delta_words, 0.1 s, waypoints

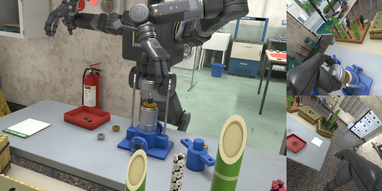R -378 132 1249, 0 100 0, -50 0 -87, 96, tips 15 -12 123, 21 106 124, 4 106 125, -13 107 122, -28 104 102. L 45 219 806, 1 100 0, -59 0 81, 52, tips 15 -12 124, 24 -80 125, 6 -79 125, -10 -42 56, -22 -42 51. Base. Camera 455, 2 31 95, 100 -7 0

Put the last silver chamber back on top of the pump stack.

R right 0 tipaway 0t500500500 L right 0 cw 1 close 15t501477496i499513498m500510497r501500500l500500500 B500500500
